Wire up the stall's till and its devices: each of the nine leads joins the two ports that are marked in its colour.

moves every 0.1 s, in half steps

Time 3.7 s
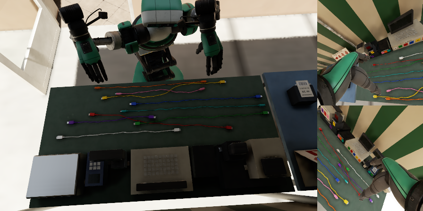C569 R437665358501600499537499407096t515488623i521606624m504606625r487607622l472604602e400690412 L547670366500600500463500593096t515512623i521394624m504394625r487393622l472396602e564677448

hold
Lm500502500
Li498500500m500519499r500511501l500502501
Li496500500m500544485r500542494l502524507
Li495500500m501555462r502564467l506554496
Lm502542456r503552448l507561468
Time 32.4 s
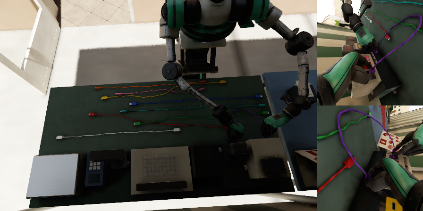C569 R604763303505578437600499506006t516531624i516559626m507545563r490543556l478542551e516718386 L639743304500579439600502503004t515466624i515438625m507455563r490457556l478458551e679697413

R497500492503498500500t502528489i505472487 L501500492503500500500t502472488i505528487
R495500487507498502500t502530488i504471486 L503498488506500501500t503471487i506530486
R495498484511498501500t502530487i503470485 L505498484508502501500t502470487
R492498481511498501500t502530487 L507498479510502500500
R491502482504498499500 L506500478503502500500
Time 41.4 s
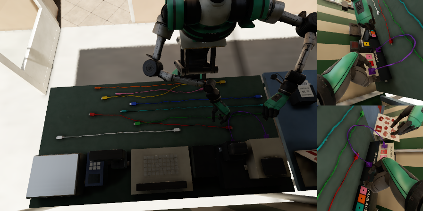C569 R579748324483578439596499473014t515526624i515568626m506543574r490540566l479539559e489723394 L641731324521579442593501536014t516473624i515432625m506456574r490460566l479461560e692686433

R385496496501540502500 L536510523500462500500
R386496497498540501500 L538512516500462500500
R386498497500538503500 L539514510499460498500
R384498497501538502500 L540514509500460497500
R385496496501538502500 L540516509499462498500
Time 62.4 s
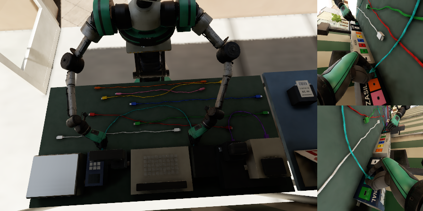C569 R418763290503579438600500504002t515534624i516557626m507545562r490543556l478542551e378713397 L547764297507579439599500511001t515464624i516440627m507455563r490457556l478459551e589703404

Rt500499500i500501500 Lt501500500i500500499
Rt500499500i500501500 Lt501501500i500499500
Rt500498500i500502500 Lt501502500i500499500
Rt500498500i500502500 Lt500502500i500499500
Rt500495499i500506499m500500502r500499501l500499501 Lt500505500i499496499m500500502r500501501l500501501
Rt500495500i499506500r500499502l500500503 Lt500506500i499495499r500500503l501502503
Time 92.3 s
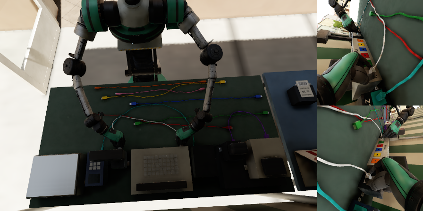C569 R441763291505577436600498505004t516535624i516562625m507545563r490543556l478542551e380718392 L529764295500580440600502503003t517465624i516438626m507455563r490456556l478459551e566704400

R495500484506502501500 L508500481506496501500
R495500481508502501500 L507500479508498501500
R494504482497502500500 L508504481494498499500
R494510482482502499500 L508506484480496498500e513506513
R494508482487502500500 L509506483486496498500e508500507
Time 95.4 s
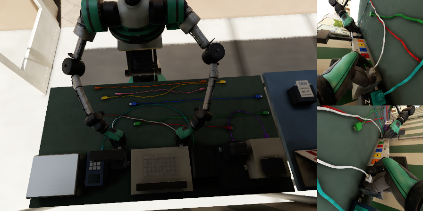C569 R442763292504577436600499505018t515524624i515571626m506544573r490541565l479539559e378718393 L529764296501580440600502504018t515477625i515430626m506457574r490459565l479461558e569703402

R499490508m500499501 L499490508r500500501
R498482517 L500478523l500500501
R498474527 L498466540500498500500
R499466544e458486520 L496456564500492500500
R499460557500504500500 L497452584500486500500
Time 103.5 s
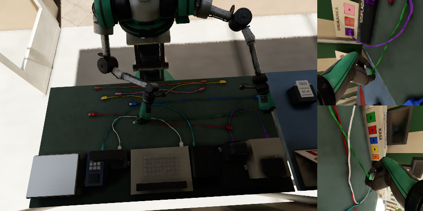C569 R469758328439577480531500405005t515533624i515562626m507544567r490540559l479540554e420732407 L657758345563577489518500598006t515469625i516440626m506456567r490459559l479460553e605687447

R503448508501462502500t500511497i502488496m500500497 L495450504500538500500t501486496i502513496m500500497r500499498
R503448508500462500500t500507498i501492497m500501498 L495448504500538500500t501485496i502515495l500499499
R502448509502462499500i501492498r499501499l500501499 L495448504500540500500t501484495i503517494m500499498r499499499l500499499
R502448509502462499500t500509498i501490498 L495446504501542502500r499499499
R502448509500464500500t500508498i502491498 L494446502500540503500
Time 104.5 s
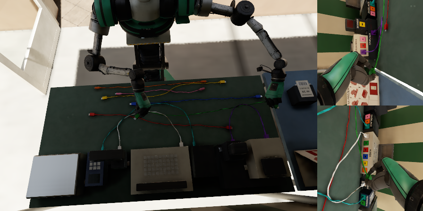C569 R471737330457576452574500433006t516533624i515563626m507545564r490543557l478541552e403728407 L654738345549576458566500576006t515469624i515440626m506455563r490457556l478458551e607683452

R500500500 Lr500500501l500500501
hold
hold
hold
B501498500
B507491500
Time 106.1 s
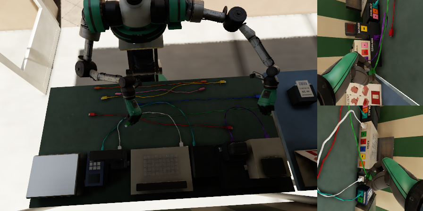C569 R459737320457576452574500433006t516533624i515563626m507545565r490543557l478541553e391728396 L642739334548577458565500576007t515469624i515440626m506455564r490457557l478458552e595683441

hold
hold
hold
Rt499507499r500499501
hold
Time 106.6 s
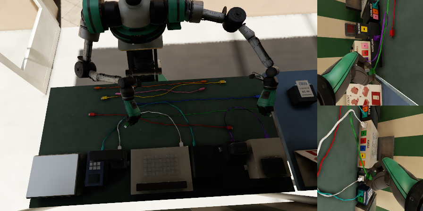C569 R458737319457576452574500433006t516533624i515562626m507545565r490543558l478541553e391728395 L642738333549577458565500576007t515469624i515440626m506455564r490457557l478458552e595683441

L493498498
R492500499500498500500 L475500497500504500500
R485502497500494500500 L454502496500510500500
R474504495500488500500 L427504491500514500500
R464506493500486500500 L405504485501518502500
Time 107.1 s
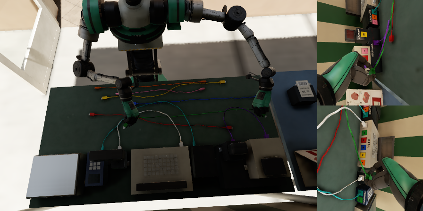C569 R455737318459576450577500436006t515533625i516562626m507545565r490542558l478541553e387727397 L633739332546577455570500572007t515469624i515440626m506455564r490457557l478458552e595683443

R454508490499482498500 L392506483501520502500
R449510487499480498500 L392506485501520502500
R447508488500480500500 L392506485501520502500
R449508489500480500500 L395506486501520502500
R447508488500478500500 L394506484501522502500
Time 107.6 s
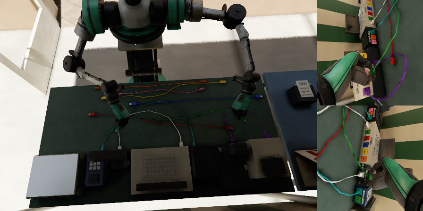C569 R445739316466576445585500448006t515533625i516562626m507545565r490542558l478541553e373724403 L608740328538577449580500560007t515469624i515440626m506455564r490457557l478458552e595682445

R447510488500478500500 L394506484501522502500
R446510486499480498500 L394506484501520502500
R447510488500480497500 L395506483501520502500
R446508486502478499500 L395506483500520503500
R447508488500478500500 L394506484500520503500e494506469
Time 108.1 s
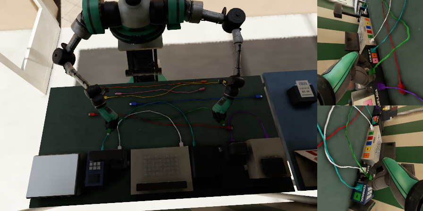C569 R432742312478576439594499465006t515533625i516562626m507545565r490542558l478541553e361716409 L581742323528578444589500545007t515469624i515440626m506455564r490457557l478458552e594685440

R447508488499480498500t501508497i501492498 L394506484501520502500
R447510488499480498500 L395504483500520500500
R448510485500480500500 L395508486500520500500
R449510484500478500500 L395506486501520502500
R451512483500478500500 L396506484501520502500
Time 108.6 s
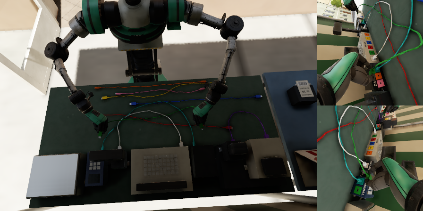C569 R418745308491576435599498484006t515533624i515563626m507545565r490542558l478541553e355710412 L551744319516579440596501527007t515469624i515440626m506455564r490457557l478458552e591688430

R451514480500478500500 L395506483501520502500e478510446
R454516477500480500500 L395506483501520502500
R459518474499480498500 L396508480498520501500
R472518471499482498500 L401516474500520503500
R485520471500488500500 L410522463501520502500
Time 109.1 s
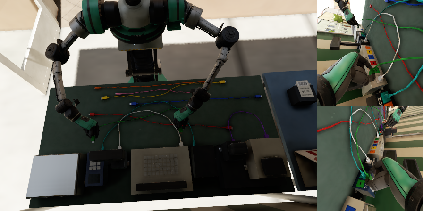C569 R407749302503575434600497502006t515533624i515563626m507545565r490542558l478541553e357711410 L524747314504579439600502509007t515469624i515440626m506455564r490457557l478458552e584692416

R496518475500494500500 L441526457501514502500
R500514480 L472528458500508500500
L495520474t500490497i502510497
Lt500492498i501508498m500501501l501501501
R500498503498500501500
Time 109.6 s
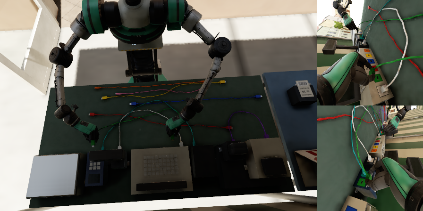C569 R407752298505575434600497504006t515533624i515563626m507545565r490542558l478541553e360713406 L515752306500580439600502502006t514469624i516440626m506455564r490457557l478459552e576697407

Lr500500501
hold
hold
hold
R498512497t500509498i501489497r500501499 L502510496t502490498i502511497r500500499
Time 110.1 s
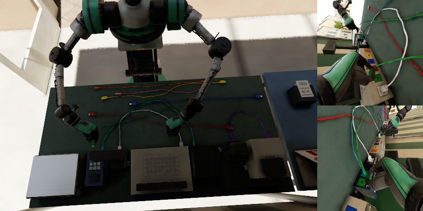C569 R407752298505575434600498504006t515533624i515563626m507545565r490542558l478541553e360713407 L515752306500579439600502502006t514469624i515440626m506456565r490457558l479459553e576697407

R495524494500502500500t500510498m500500499r500501498l501500499 L504524489498496501500m500499499l500499499
R494540489500504500500 L506542482500494503500t502489497r500500498e485516491
R493548485500506500500t501510497i502489497m500500498l500500499 L507548479500494503500m500499498l500499499
R498542481 L504542476500496503500i501511496
R502526480 L499528476500496503500
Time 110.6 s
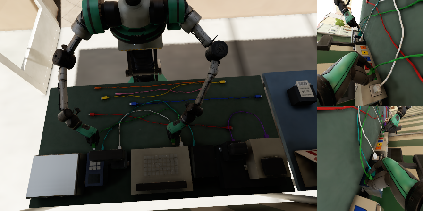C569 R405761295503575434600498501005t515533624i515563626m507545563r490543557l478541552e364717405 L517761301500579439600504506006t515469624i516440626m507455563r490457556l478458551e572702404

R505512484500502500500t501511497i502488497r500501499l500500499 L496514482
R504506489t500510497i501489497 L497504490
L498500494
Rt501510497 L499500498500498500500
hold
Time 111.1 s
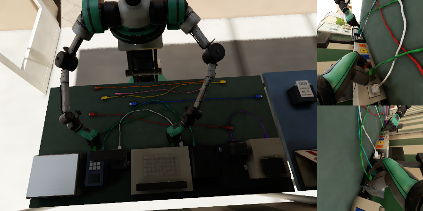C569 R406763292502575434600498500005t515533624i515563626m507545563r490543556l478541551e367717402 L516764298501579439600505507006t515469624i515440626m507455563r490457556l478458551e569703402

hold
R502500499499502498500 L499500498
R502500496498502497500 L498500497499500498500
R503500495 L496502495
R502500493 L496502495
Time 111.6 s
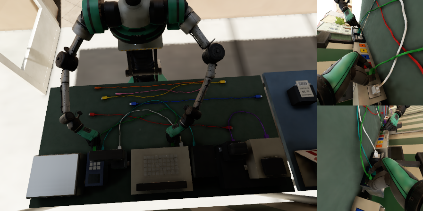C569 R407763291503574433600496499005t515533624i515563626m507545563r490543556l478541551e367718402 L516764298501579439600504508006t515469624i515440626m507455563r490457556l478458551e569703402

R502500493 L498502494
R502502493 L499500496
R499500493i502488496 L502500493
R499498493t500513496i503486495 L504498492
R498498491t500515495i503484495 L504500492t501488497r500499499
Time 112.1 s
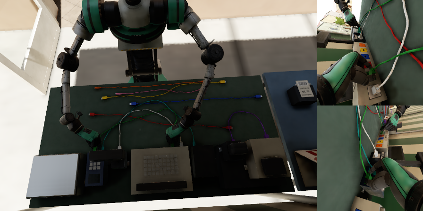C569 R407763290503574433600496500005t516533624i516562626m507545563r490543556l478541551e369718401 L516764297501579439600504508006t515469624i516440626m507455563r490457556l478458551e568704401

R497500490t500517494i503483494 L503500490t501486496i502513496
Rt500519493i502481493 Lt501484495i503515495
Rt500520492i502479492 Lt501482494i503517494
R499500493 L502500493t501480494i503519493
Rt500519493 Lt501479493i503521492
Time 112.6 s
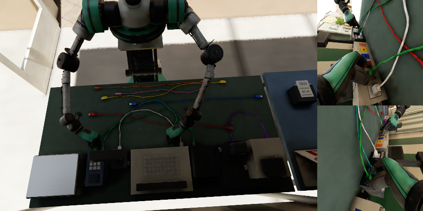C569 R407764290503575433600496500004t516534624i515562626m507545563r490543556l478541551e369718401 L516764297501579439600504508006t516468624i516440626m507455563r490457556l478458551e567704401

hold
hold
hold
hold
hold
hold
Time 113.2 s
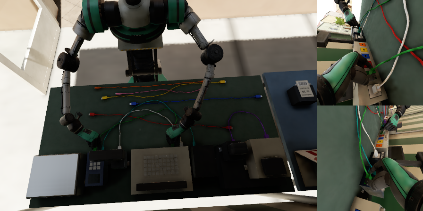C569 R407764290503575433600496500004t516534624i515562626m507545563r490543556l478541551e369718400 L516764296501579439600504508005t516468624i517440626m507455563r490457556l478458551e567704401

R495498487507500499500t501523491i505475490 L503500488507500499500t502476491i503525490
R492494481516498500500t502529488i506470487 L505496484514500502500t503470487i504530485
R492494476518498501500t502530487i506469486 L505494481518502501500t503469487i505531485
R492496476514500502500 L507496479516502500500
R492504481494502499500 L508504481494500499500
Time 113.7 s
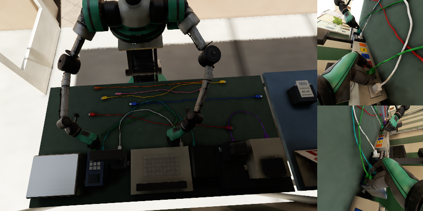C569 R406762288504581442600496502003t515535624i516562626m507545563r490543556l478541551e374714394 L516763296500585448600504506005t516468624i516440626m507455563r490457556l478458551e563703397

R494514489476502498500 L506514485473498498500
R495514494462502500500e478530543 L507520489460498498500i505532484
R495516491463502498500e484528538 L507518489463498498500
R496506488490502500500 L506506485489498499500
R495496484517502502500 L505496481516498500500e486480475
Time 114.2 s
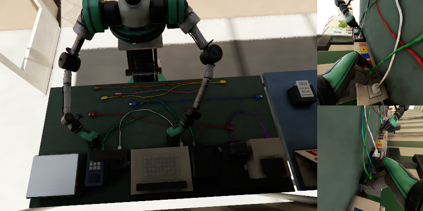C569 R406764288505568427600495502003t515535624i516562626m507545563r490543556l478541551e370719401 L516765296500573431600504505005t516467624i517440626m507455563r490457556l478458551e567708403

R495496484520502502500 L506494478520498500500
R495498487508502501500
hold
hold
R495500484506502501500 L508498484506498501500
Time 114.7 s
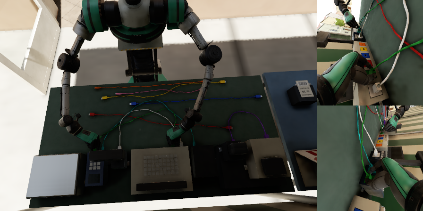C569 R406764288505574433600496502003t515535624i516562626m507545563r490543556l478541551e371717398 L516764295501579438600504506005t516468624i517440626m507455563r490457556l478458551e565704399

R494498479510502500500 L507498479508498501500
R494502479496502501500 L507502479497500500500
R495508481480502500500 L508508481482498499500
R495506481486502501500t503529487i505468485 L508506481486498498500
R494502479503502500500 L508502481502498499500
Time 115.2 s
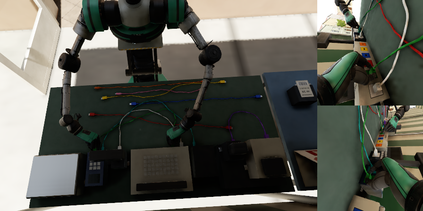C569 R406764288505572430600496503003t516535624i516562626m507545563r490543556l478541551e372718399 L516764295500577436600504505005t517467624i517440626m507455563r490457556l478458551e565706400

R495502484 L506500482507498499500
R497502490 L505500491
R498502494 L505500496
R499500498 L504500499
R500500503 L502500503
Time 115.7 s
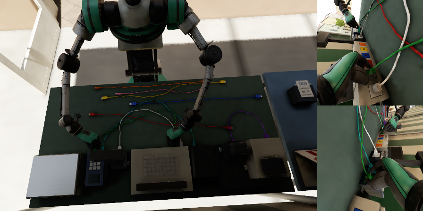C569 R406764288505574433600496502003t515535624i516562626m507545563r490543556l478541551e370717399 L516764295500579438600504506005t517467624i516440626m507455563r490457556l478458551e566704400

R499498506500502500500 L502498506
R499498506 L502498506t503470487
Rt504522491i504475490m500501500l501501500 L501498504
Rt503519493i503478492
Rt504521492i504476491
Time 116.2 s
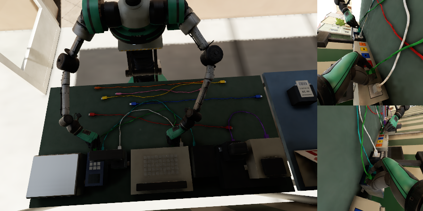C569 R406764288504574433600496502004t514534624i515562626m507545562r490543556l478542551e369717400 L516764295501578438600504506005t516468624i516440626m507455563r490457556l478458551e567704400

Rt503518494i503481493 Lt503477491i504525489
Rt501506498i501493498 Lt501492498i501509498
Rt500499500i499500500 Lt500501500i500499500
Ri500501500 Lt500501500
R500498503t501499500i500502500 Lt500502500i500499499
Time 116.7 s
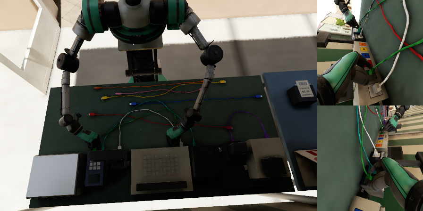C569 R406764289504574433600496502008t514532624i515564626m507545563r490544556l478542551e369717400 L516764295501579438600504507008t516469624i516437627m507455563r490457556l478458551e567704401

Rt501498500i500502500 Lt500502500i500499500
Rt501494499i500505499m500499501r500499501l500499501 Lt500505500i499495499m500500502r500501501l500501501
Rt501492500i500506499m500499505r500500503l500498503 Lt500507500i499491499r500500503l500500503
Ri500504499m500498507r500499505l501498506 Lt500505500i499493499m500501507r500501504l500501504
Rm500498508r500498507l500499504 Li500497500m500503506r500502507
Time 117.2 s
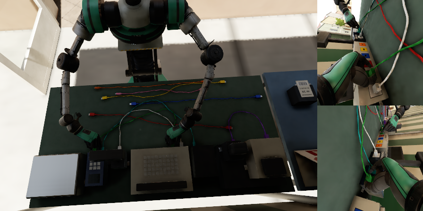C569 R406764289504574433600496502017t515524624i515570625m507544568r490543560l478540555e369717400 L516764296501579438600504506018t515476624i515429625m507456567r490458559l478459554e567704401

Rm499500506 Lm500501508l501503504
Rm499500504r500499502l500500502 Li500501500r500500503l501502503
Rr500500502 Lr500500502l501501503
R500496503m500500502 L500496503m500500502r500500502
R499490508l500500502 L499490508l500500502
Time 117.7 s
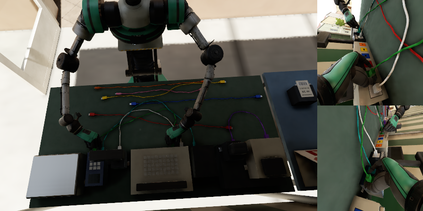C569 R406763289504574433600496502018t515523624i515571625m506543574r490541565l478540558e369717400 L516764296501579438600504506018t515476624i515430625m507457574r490459565l479461559e567704401

R498476524r500499501 L500478523r500501501l500500501
R499464541500502500500r500499501 L500466538
R499458551500508500500l501499501 L497458558500494500500e553458535
R500464556501516502500 L494456573500488500500
R503474543503528500500 L503462576502476499500
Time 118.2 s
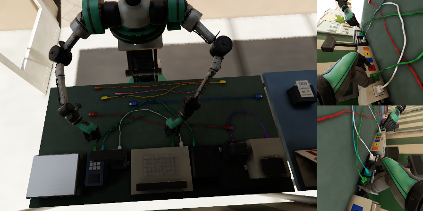C569 R406755300498574433600497493018t515523624i515571625m506543574r490540566l479539560e359714410 L516755309505578438599504512018t515476624i515430625m507457574r490460566l479461559e578696408

R504484528503536500500 L516470566502468499500
R505490516502540499500 L534476550500464500500
R505490516502542499500 L550482537500462500500
R506490518502542499500 L562488525500462500500
R505488516500542500500 L566492517500462500500
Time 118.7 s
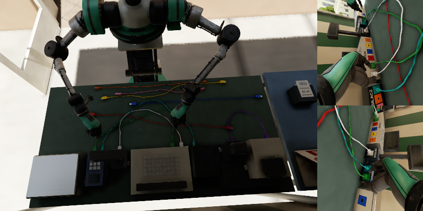C569 R406752305476575439591496460018t515523624i515571625m506543574r490540566l479539560e353711415 L527750320524578443591503542018t515476624i515430625m507457574r490460566l479461559e587691420

R504488515500542500500 L568494513502462499500
R504488515501542502500 L569494510502462499500
R504488515503542500500 L570496511500462497500
R504488515500542500500 L570496511499462498500
R504488515500542500500 L570496511499464498500
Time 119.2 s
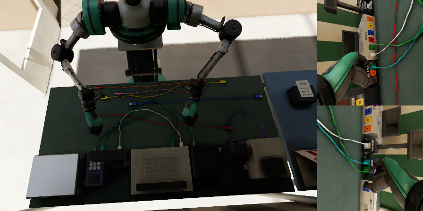C569 R407749310456576452571497430018t515523624i515571625m506543574r490540566l479539560e358718416 L546749323542578454572502570018t515476624i515430625m507457574r490460566l479461559e590691428

R504490515501542502500 L570494511502464499500
R504490515501542502500 L570494511502462499500
R504490515501542502500 L569496510500462497500
R505490513503542500500 L570496511500462497500
R505490513503542500500 L571494510500464497500
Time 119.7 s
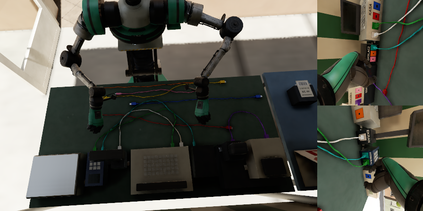C569 R407747314443577470544498410018t515523624i515571625m506543574r490540566l479539560e367725411 L562748326555578469548501588018t515476624i515430625m507457574r490460566l479461559e592690432

R505490513501540502500 L571494510499464498500
R505490513501540502500 L571496510499464498500
R504490515501542502500 L571496510500462497500e500492497
R504490515501540502500 L569496510502464499500
R503492510503534500500 L557494508502470499500
